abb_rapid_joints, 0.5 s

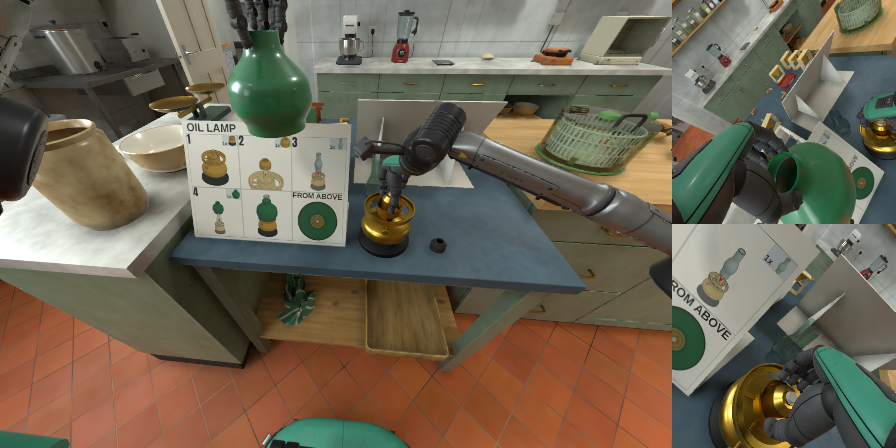R joints 83 38 -72 102 -128 78 -127, 569 -73 136, 0 0 -100, 99 17 0, 51, tips 15 14 125, 21 79 125, 4 81 125, -12 79 122, -28 81 109. L joints 107 31 -47 74 74 -101 12, 569 159 432, 0 -1 -100, -89 45 0, 47, tips 15 -18 124, 20 -79 125, 4 -81 125, -13 -72 122, -27 -75 109. Torso joints 244. Base. Head 5 37. Camera 141 8 460, 72 7 -69, 9 -100 -1
T_ROB_R: MoveAbsJ [83.4,37.6,-72.3,101.9,-128.0,77.9,-127.5], vmax, fine, tool0;
T_ROB_R: g_MoveTo 50.8;
T_ROB_R: Set_thumb [15.2,13.9,124.8];
T_ROB_R: Set_index [21.1,78.7,125.5];
T_ROB_R: Set_middle [3.7,80.6,125.2];
T_ROB_R: Set_ring [-12.4,79.3,121.9];
T_ROB_R: Set_little [-27.6,81.4,109.3];
T_ROB_L: MoveAbsJ [106.7,31.0,-47.4,73.8,74.5,-101.5,11.6], vmax, fine, tool0;
T_ROB_L: g_MoveTo 47.2;
T_ROB_L: Set_thumb [15.0,-17.5,124.2];
T_ROB_L: Set_index [20.4,-78.9,125.5];
T_ROB_L: Set_middle [3.5,-80.6,125.3];
T_ROB_L: Set_ring [-12.7,-72.2,122.0];
T_ROB_L: Set_little [-27.5,-75.2,109.1];
Set_torso [244.3];
Set_base [0.0,0.0,0.0];
Set_head [5.1,36.8];

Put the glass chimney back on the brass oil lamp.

T_ROB_R: MoveAbsJ [86.9,36.8,-70.4,101.3,-124.7,81.2,-128.8], vmax, fine, tool0;
T_ROB_R: g_MoveTo 52.8;
T_ROB_R: Set_thumb [15.3,13.2,124.8];
T_ROB_R: Set_index [21.1,79.9,125.5];
T_ROB_R: Set_middle [4.7,80.7,125.3];
T_ROB_R: Set_ring [-12.4,81.3,121.9];
T_ROB_R: Set_little [-27.7,82.8,109.3];
T_ROB_L: MoveAbsJ [106.8,31.0,-47.3,73.7,74.5,-101.6,11.6], vmax, fine, tool0;
T_ROB_L: g_MoveTo 32.2;
T_ROB_L: Set_thumb [15.9,-57.5,110.2];
T_ROB_L: Set_index [20.0,-54.0,120.2];
T_ROB_L: Set_middle [5.2,-63.8,120.7];
T_ROB_L: Set_ring [-11.7,-69.0,121.1];
T_ROB_L: Set_little [-27.4,-75.0,109.1];
